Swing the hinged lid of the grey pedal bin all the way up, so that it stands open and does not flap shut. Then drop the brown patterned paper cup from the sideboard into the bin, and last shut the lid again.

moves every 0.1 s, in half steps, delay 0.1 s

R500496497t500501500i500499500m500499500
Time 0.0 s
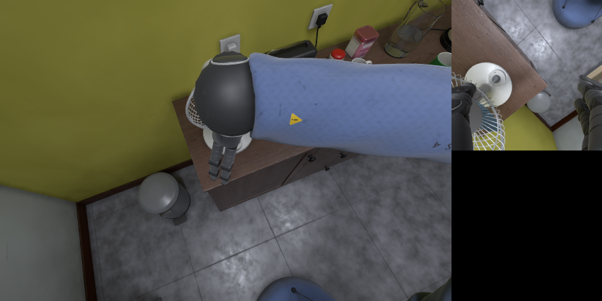C567 R499631306501600500460500408152t500408677i515590678m485590678e604544264

R506496495498500504500t500509500i500491500m500491500
R513498494497500508500t500512500i500488500m500488500
R526498493492500515500t500511500i500489500m500489500
R532498490486500523500t500509499i500490499m500490499
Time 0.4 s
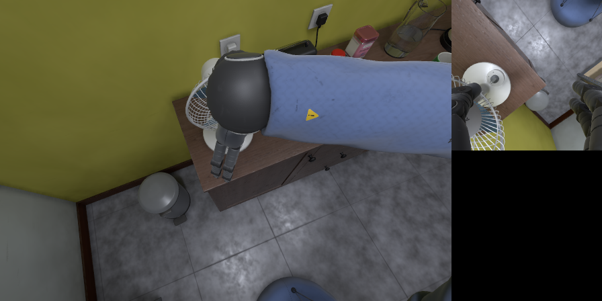C567 R500631306497600498460497408139t500418677i515580679m485580679e608545266

R539498486482500527500t500507499i500489499m500489499
R542498484479500530500t500506500i500489500m500489500
R541496479478500533500t500506500i500488500m500488500
R541494477477500531500t500507500i500488500m500488500
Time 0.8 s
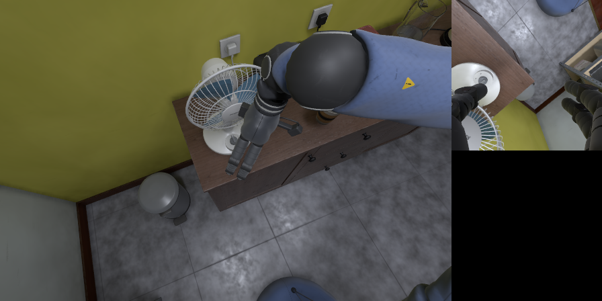C567 R508631303476596485462476410118t500427677i515567678m485567678e632561279

R537492475477498529500t500508500i500488500m500488500
R531490475477496526500t500508500i500488500m500488500
R527490473479496524500t500509500i500488500m500488500
R524488473479496522500t500509500i500488500m500488500
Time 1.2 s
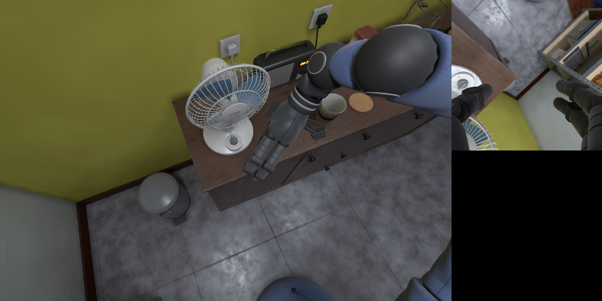C567 R515629298457585469471455416095t500436677i515553678m485553678e654589292

R523488474479494522500t500509500i500488500m500488500
R518486473481494517500t500509500i500495500m500495500
R513486472481492515500t500509500i500495500m500495500
R510484469482492513500t500511500i500497500m500497500
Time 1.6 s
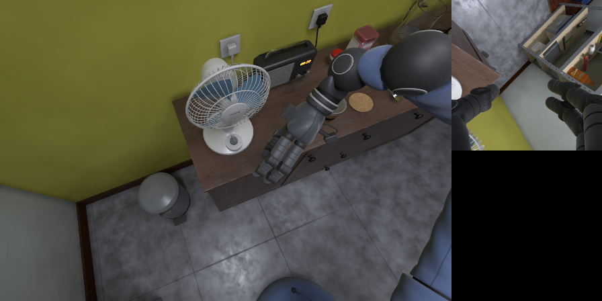C567 R519626292445570454483437424072t500448677i515542678m485542678e661621304

R507486472484492512500t500512500
R503488476488494508500t500505499i500495499m500495499
R500490479491494505500t500501500i500499500m500499500
R501488480494494505500t500504500i500497500m500497500
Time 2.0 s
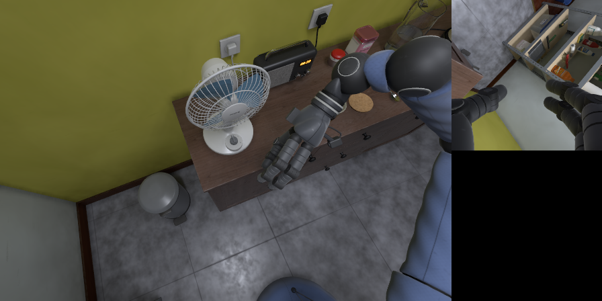C567 R520624287443562446491430430058t500457676i515538678m485538678e657637310

R501488483493494504500t500513498i500492499m500492499
R499488484491494505500t500501500i500500501m500500501
R499490484491496505500t500499500i500502500m500502500
R495488480491494505500e449562530
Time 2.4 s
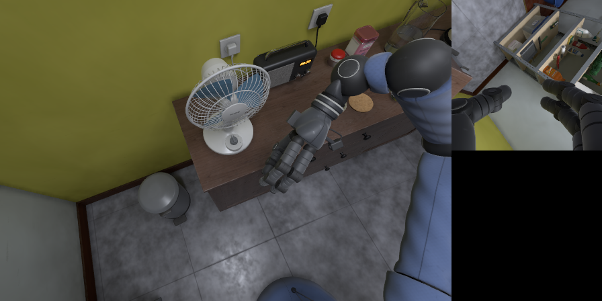C567 R520623284442556440496425434052t500461676i515536678m485536678e650649315

R484478458487486506500i500503500m500503500e478522512
R475470436481478509500e504498499
R469472442483478508500e468520512
R467478454486480505500e432538526
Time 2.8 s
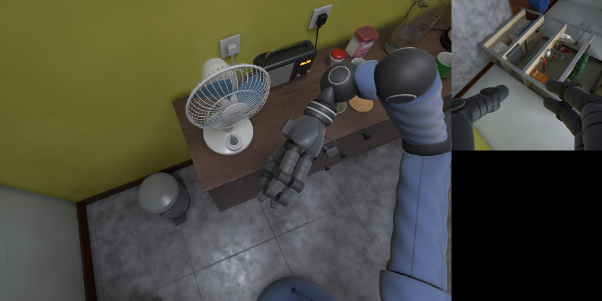C567 R517619274447547430506419441056t500460676i515538678m485538678e646653317

R464486460490482501500e419534530
R467486460493484501500e435518518
R463490456493482501500e437514519
R452500449494480500500e418516517
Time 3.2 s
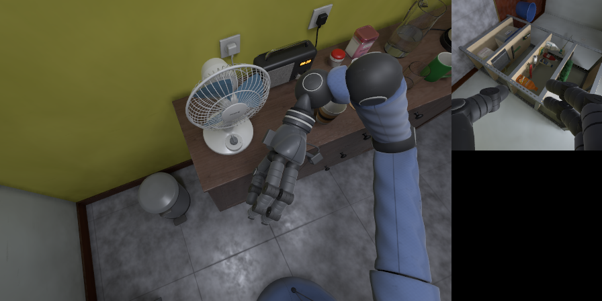C567 R509616265458541419515415449056t500460676i515538678m485538678e624661324

R443506449497480500500e404516516
R433520447501480499500e410500514
R425536444506480500500e427484506
R422550446510484502500e453470505
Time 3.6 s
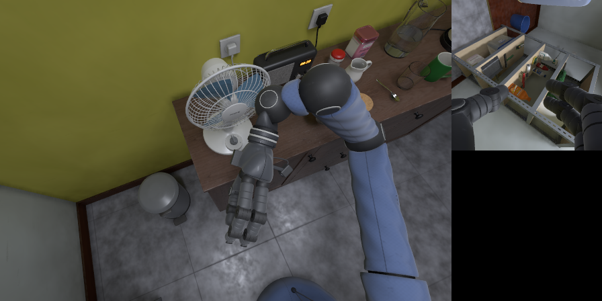C567 R495621253471542414522415452056t500460676i515538678m485538678e603661327

R426564454513488502500e467466500
R430572461515492502500e473462497
R432578467518494502500e473460497
R434580471521498503500e466470498
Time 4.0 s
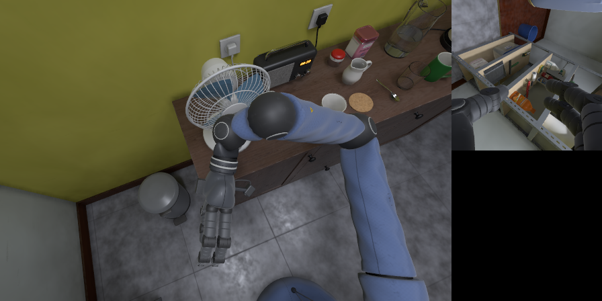C567 R479637245478550416528421445056t500460676i515538678m485538678e593652327

R438584475521500503500e462482497
R440586478524500503500e462478497
R441588483525500501500e456480496
R443588481525500501500e452484495
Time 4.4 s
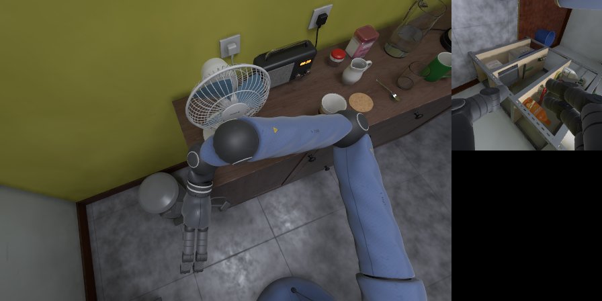C567 R467654241479561424529430435056t500460676i515538678m485538678e586648326

R444592483525502501500e459480494
R447592489528502501500e458484495
R448592490528502501500e451490493
R448594490530504500500e452482492
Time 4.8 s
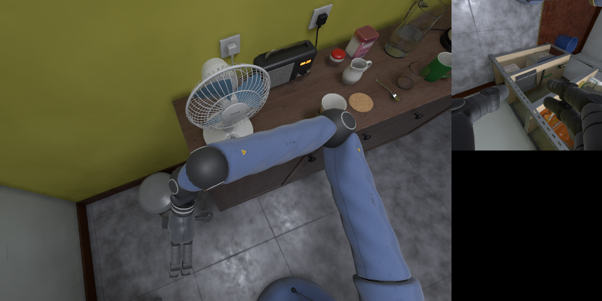C567 R455674238479574436530443424056t500460676i515538678m485538678e575644325

R451596493530504500500e447478486
R452594495531504499500e440480484
R453596496533504497500e436470480
R453596499534506496500e430470477
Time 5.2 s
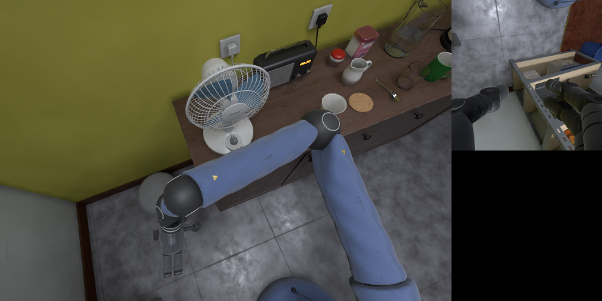C567 R443699238480588456528462412056t500460676i515538678m485538678e558637321

R456596502534506493500e421464469
R459598505536506492500e413456460
R461598511537506491500e408448451
R462596515539506492500e405454445
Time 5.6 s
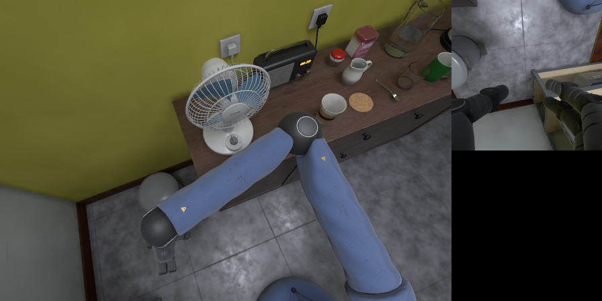C567 R435718239485596476523480405056t500460676i515538678m485538678e544631315

R466594519540506494500e401458438
R468596524541506495500e401476438
R467594527540506496500e399494435
R469598528540502499500e399492427
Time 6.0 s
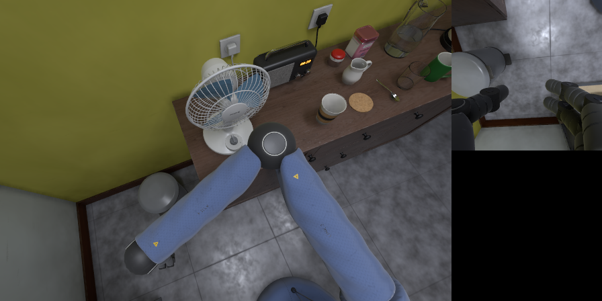C567 R428740245490599504519506402056t500460676i515538678m485538678e523622302

R467598529540500502500e399502424
R467596529541500504500e402532430
R466598531541498506500e406552431
R466602531539496508500e409562429
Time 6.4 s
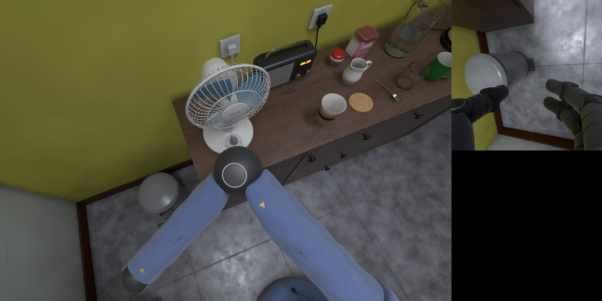C567 R420764254489593536519537409056t500460676i515538678m485538678e498626283

R467600529539496508500
R466600528539494508500
R466600528539492511500
R467596527536492510500e434606430
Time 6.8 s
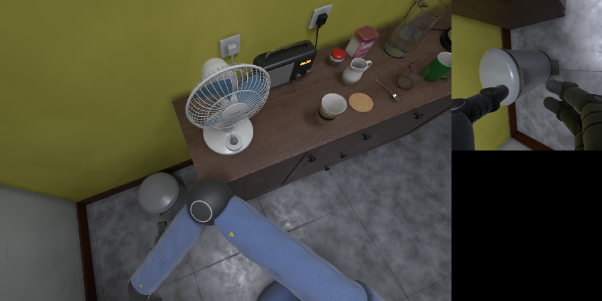C567 R412785261483579559521562424056t500460676i515538678m485538678e480641267

R468592524533492510500e443614433
R474574518529494509500
R484552512519496507500
R493528504511498503500
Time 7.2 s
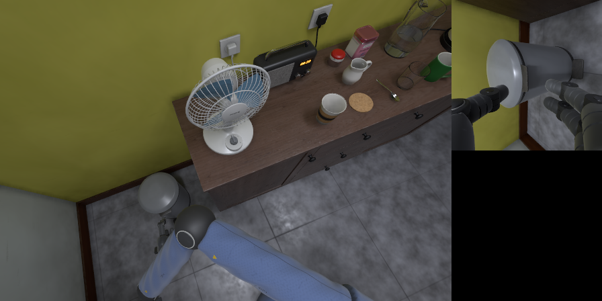C567 R406801267477564573520576439056t500460676i515538678m485538678e471659255

R500510500
R500500497501498501500
R501498499
hold
